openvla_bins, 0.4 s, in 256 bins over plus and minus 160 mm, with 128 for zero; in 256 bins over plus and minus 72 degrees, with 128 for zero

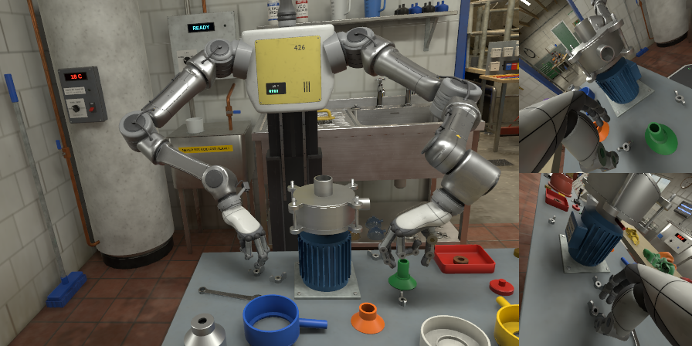R -16 230 1033, 7 94 32, 63 21 -74, 33, tips 15 26 134, 26 75 135, 7 75 135, -11 44 72. L 333 194 855, 7 94 33, 99 -3 -11, 54, tips 13 -16 134, 26 -85 135, 7 -86 135, -11 -43 71. Base. Camera 602, -7 -94 -32

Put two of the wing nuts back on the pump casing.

128 128 128 128 128 128 81 128 128 128 128 128 128 128 128 128 128 128 128 131 168 141 128 128 128 131 128 128 128 128 128 128 128 128 128 128 128 128 128 128 128
